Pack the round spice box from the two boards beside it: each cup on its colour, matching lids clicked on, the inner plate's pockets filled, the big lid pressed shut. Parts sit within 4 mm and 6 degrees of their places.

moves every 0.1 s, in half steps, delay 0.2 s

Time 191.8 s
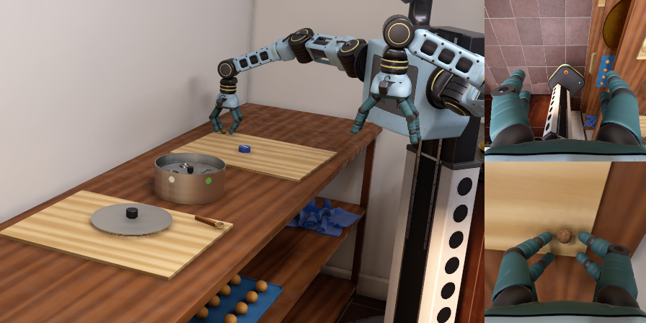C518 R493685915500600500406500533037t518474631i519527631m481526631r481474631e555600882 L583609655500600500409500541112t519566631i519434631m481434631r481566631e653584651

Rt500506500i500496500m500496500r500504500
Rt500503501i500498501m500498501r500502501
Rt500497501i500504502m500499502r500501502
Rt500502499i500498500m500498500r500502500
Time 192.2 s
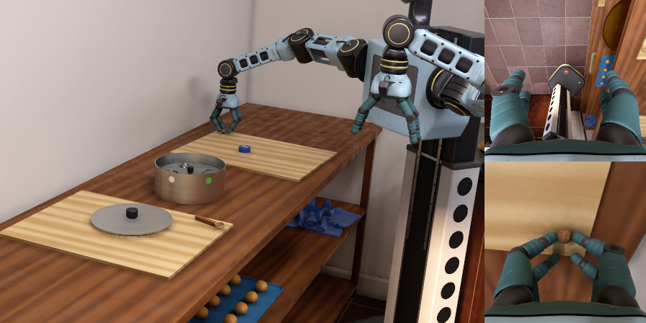C518 R493685915500600500406500533019t518482630i519518630m481517630r481483630e556600882 L583609655500600500409500541112t519566631i519434631m481434631r481566631e653584651

Rt500512496i500484494m500484494r500516494
Rt500520492i500472487m500474487r500526487
Rt500501500i500496499m500497500r500503500
Rt500507497i500485494m500494498r500506498
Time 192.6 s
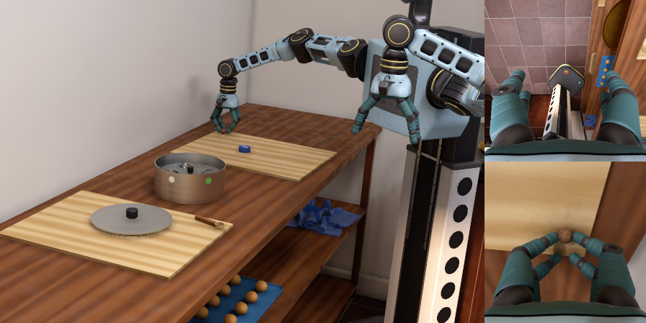C518 R493685915500600500406500533016t518485630i519517630m481510628r481490628e556600882 L583609655500600500409500541112t519566631i519434631m481434631r481566631e653584651

Rt501514494i500476489m500486493r500514493
Rt501513494i500479491m500488493r500512493
Rt500512495i500480492m500489495r500511495
R502494498500498500500t500511496i500482493m500491496r500509496
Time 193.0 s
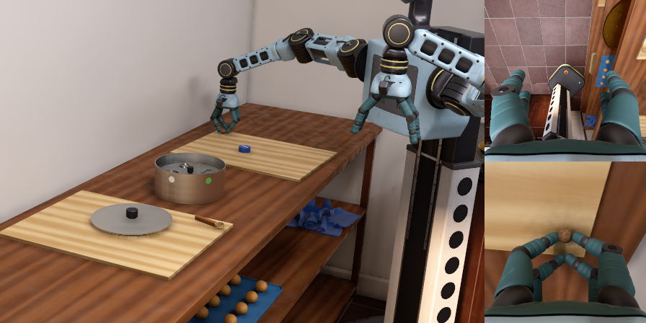C518 R493685915500600500406500533015t519485630i519516630m481506627r481494627e556600882 L583609655500600500409500541112t519566631i519434631m481434631r481566631e653584651

R500482488500492500500t500510497i500483494m500492497r500508497
R498468474500482500500i500484494m500493497r500507497
R492464447500462500500t500509497i500485494m500494497r500506497
R488466419500442500500t500508497i500487495m500495498r500505498
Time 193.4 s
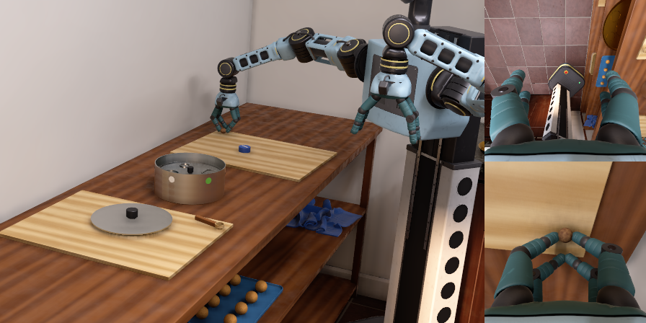C518 R493683914500600500405500531015t519485630i519516630m481506628r481494628e556600882 L583609655500600500409500541112t519566631i519434631m481434631r481566631e653584651

R482472393500424500500t500507498i500489496m500497499r500503499
R480476380500414500500t500506498i500490497m500498499r500502499
R480476374498410500500m500499499r500501499
R479476372498408498500t500505498i500491497
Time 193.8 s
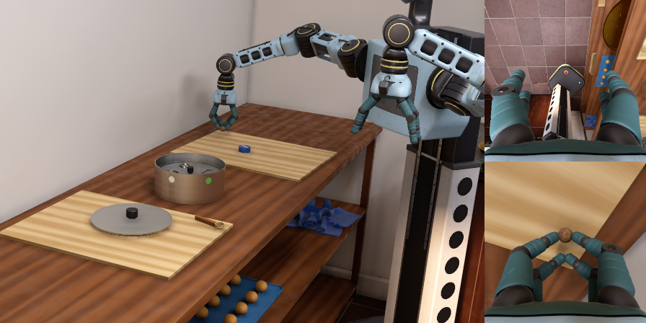C518 R490678900500600501400500496016t519484630i519517630m481506628r481494628e560596884 L583609655500600500409500541112t519566631i519434631m481434631r481566631e653584651

R479476372498408498500t500505499i501492498m500499500r500501500
R479478370500408500500i501492497
R479478372500408500500i501491497
R479478370498408500500
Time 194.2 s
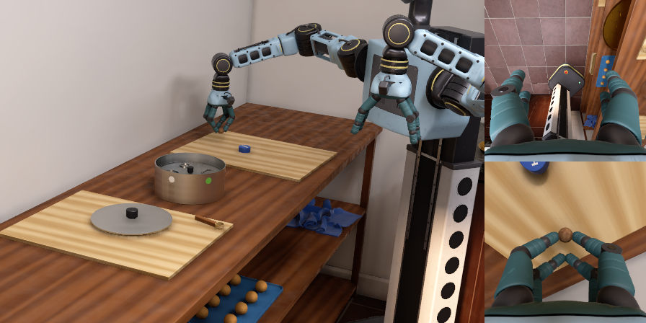C518 R486674878500600501416500445016t519484631i519517631m481507628r481493628e559595884 L583609655500600500409500541112t519566631i519434631m481434631r481566631e653584651

R477476372498408498500t500504499i501493498m500501500r500499500
R477476372498408500500t500503499i501495499m500503501r500498501
R479476372500408500500t500502499i501496499m500504501r500497501
R479478372500408500500i501497499r500496501
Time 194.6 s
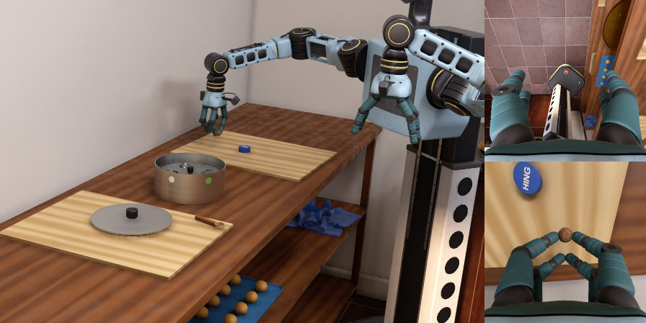C518 R482671856500600500458500409017t519484631i519517631m481508629r481492629e554598881 L583609655500600500409500541112t519566631i519434631m481434631r481566631e653584651

R479478372500408500500i501497499m500503501e438524448
R479478372500408500500t500503499i501495498m500499500r500500499
R479476372500406500500t500505498i501492497m500496498r500504498
R479476372498406500500t500506498i501490497m500495498r500505498
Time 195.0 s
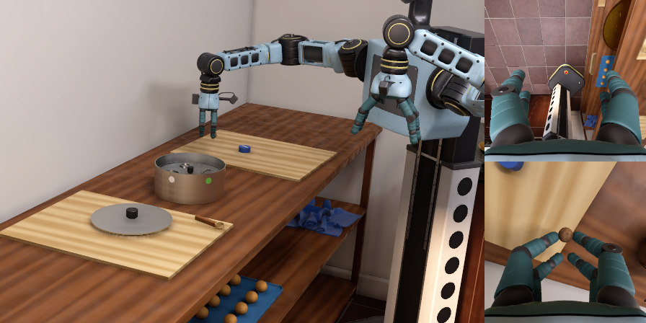C518 R478667834500600500511500401017t519484631i519518631m481511630r481489630e545603874 L583609654500600500409500541112t519566631i519434631m481434631r481566631e653584651

R479476372498408500500i501490496m500495498r500505498
R479478372498408500500t500506498i501489496r500504499
R479478372500408500500i501490496
R479482372500408502500i501490497
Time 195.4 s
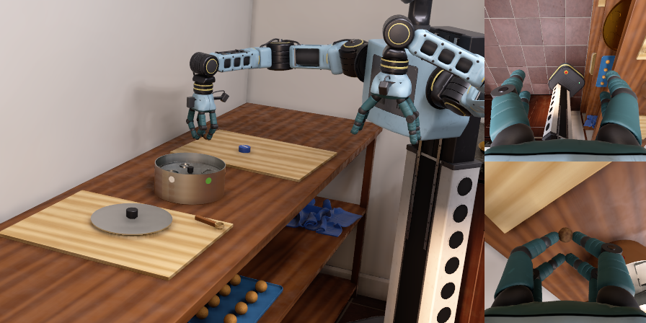C518 R474663812500600500562500422016t519484630i519517631m481507628r481493628e535607862 L583609654500600500409500541112t519566631i519434631m481434631r481566631e653584651

R479488372500408502500i501491497r500502499
R479496372498408502500t500505498i501491497m500499499r500501499
R480504380498412502500i502491498m500499500r500501500
R482508389498420502500i502492498
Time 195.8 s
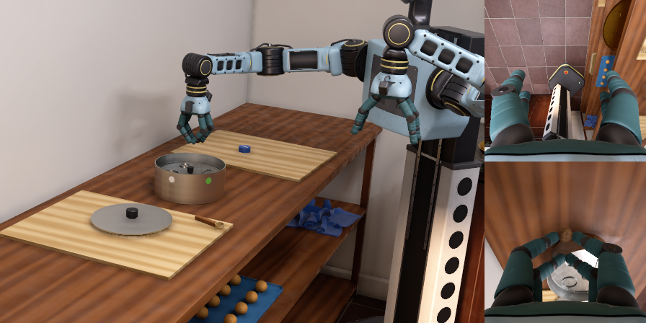C518 R470661790501600501594500466016t519484630i519517631m481507628r481493628e526608846 L583609654500600500409500541112t519566631i519434631m481434631r481566631e653584651

R487508413500436502500i502491497
R491506437500454502500i502490496m500498499r500502499
R495504466498474502500i502491496r500501499
R498502486498488502500t500505499i502492497m500499500
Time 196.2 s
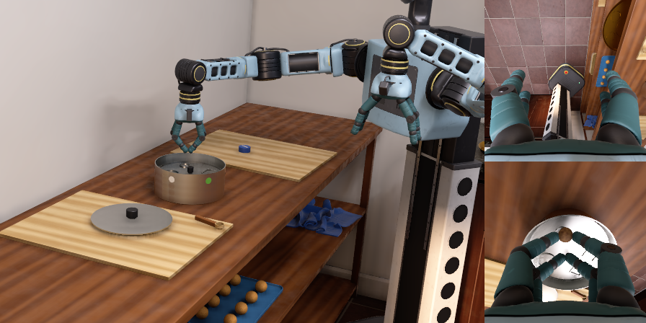C518 R467662772501600501599499510016t519484630i519517631m481507629r481493628e522609827 L583610654500600500409500541112t519566631i519434631m481434631r481566631e653584651

Ri502492497m500499499
Rt500506498i502490497m500498499r500502499
Ri502491497
Rt500505498i502492497m500499500r500501500
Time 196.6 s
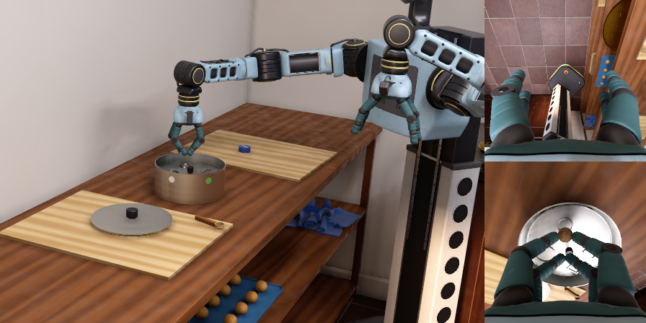C518 R466662768500600500598500518016t519484631i519517631m481507628r481493628e522608822 L583609654500600500409500541112t519566631i519434631m481434631r481566631e654584651

Ri502491497
Ri502491497
R501500504i502491497
Ri502491497
Ri502492497
Ri502492497
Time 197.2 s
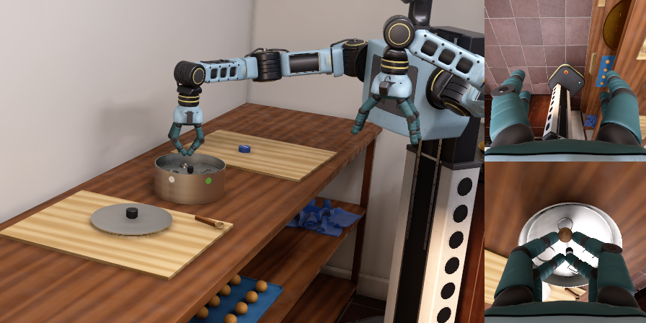C518 R466662769500600500598500518016t519484630i519517631m481507629r481493628e522608822 L583609654500600500409500541112t519566631i519434631m481434631r481566631e653584651

Ri502492497
Ri502492498
Ri503492498
R505508503i503492497e498494498
R504526501i503491497e502504498
R504540501i503492497
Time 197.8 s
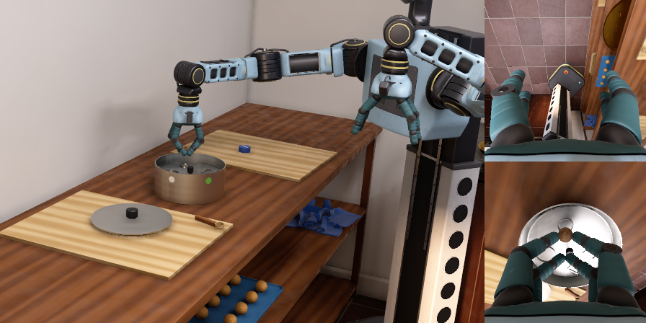C518 R466662769500600500598500518016t519484630i519517631m481507629r481493628e522609822 L583609654500600500409500541112t519566631i519434631m481434631r481566631e653584651

R504544501i503492497
R504538501i503492497
R504530501i503492497
R502520502i503492497
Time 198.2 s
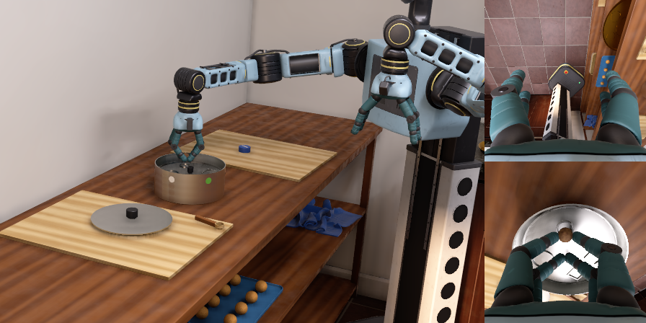C518 R467668769500600500598500518016t519484630i519517631m481507629r481493628e522610822 L583609654500600500409500541112t519566631i519434631m481434631r481566631e654584651

Ri503492497
Ri503492497
Ri503491497
Ri503490497m500498499r500502499
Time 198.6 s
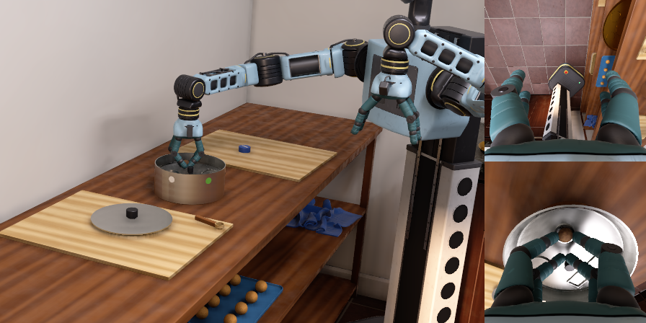C518 R467672769500600500598500518016t519484630i519517631m481507629r481493628e522612822 L583609654500600500409500541112t519566631i519434631m481434631r481566631e654584651

Ri503490497
Rt500504499i502492497
Rt500501500i501498499m500499500r500501500
R502498502t500499500i500501500m500501500r500499500
Rt500497500i500503500m500504500r500496500
R500494502t500494500i500505500m500506500r500494500
R501476504t500482500i500516500m500520502r500480502
R503454506t500486500i500512500m500520502r500480502
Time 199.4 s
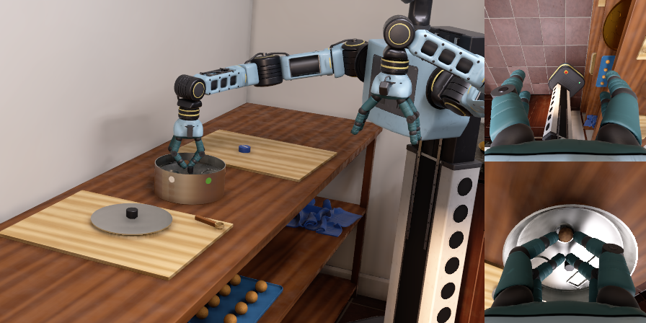C518 R467672769500600500598500518021t519482630i519519631m481509629r481491628e522612822 L583609654500600500409500541112t519566631i519434631m481434631r481566631e653584651

R509436517500504500500t500492501m500516502r500484502
R515430532500508500500m500509501r500491501
R525444563500516498500
R538464593500524498500
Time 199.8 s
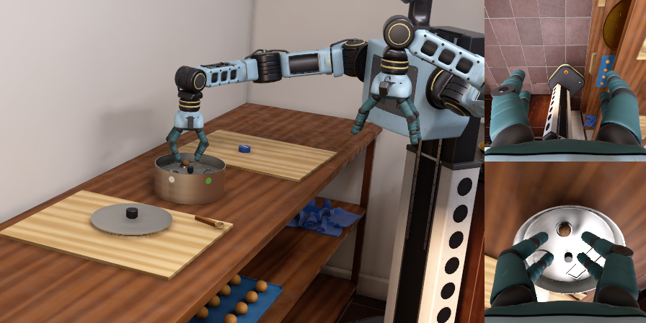C518 R467664770499600500599501517047t519468631i519531631m481528631r481472631e522610824 L583609654500600500409500541112t519566631i519434631m481434631r481566631e654584651

R548482620500530498500
R554494638500534498500m500501500r500499500e542492637
R557500643500536498500
R560506647500538498500
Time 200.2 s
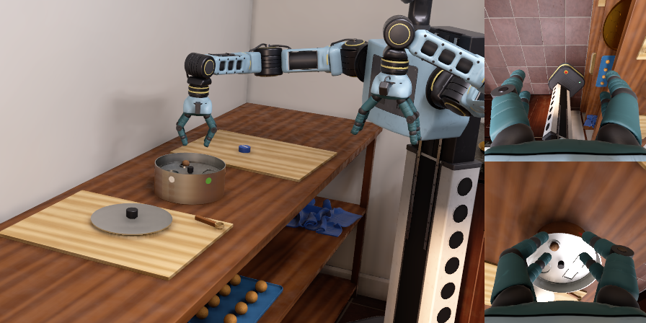C518 R473658785499600500600501503047t519468631i519532631m481531631r481469631e524608840 L583609654500600500409500541112t519566631i519434631m481434631r481566631e654584651

R562508647501538496500
R560508645501538496500
R556508637501536496500
R552506624500532498500
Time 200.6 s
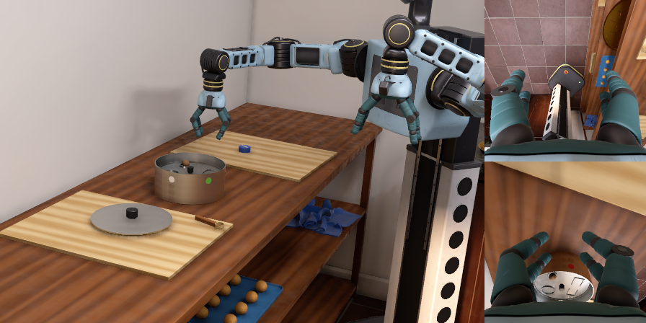C518 R483659810499600500598501481047t519468631i519532631m481531631r481469631e535605863 L583609654500600500409500541112t519566631i519434631m481434631r481566631e653584651

R543506601500526498500
R533504574500520498500
R518502542
R509500519
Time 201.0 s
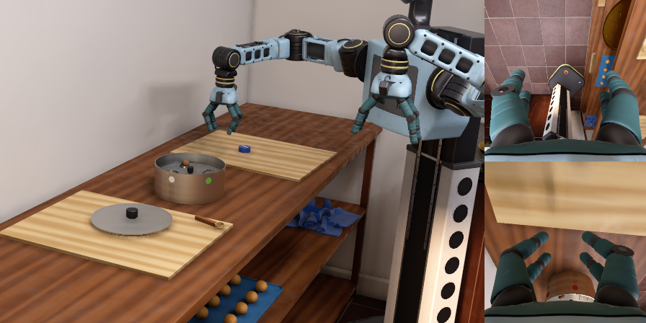C518 R491661830499600499593500464047t519468631i519532631m481531631r481469631e549600878 L583609655500600500409500541112t519566631i519434631m481434631r481566631e653584651

hold
hold
hold
hold
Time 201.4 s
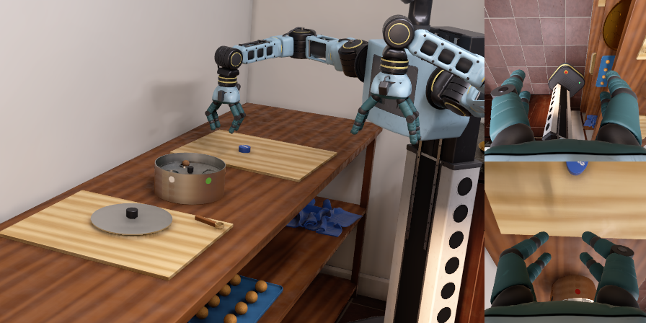C518 R492661833500600499592500461047t519468631i519532631m481531631r481469631e553598880 L583609654500600500409500541112t519566631i519434631m481434631r481566631e653584651

B504504500
B511511500
B519519500
R501498492502500500500 B526526500
B532533500
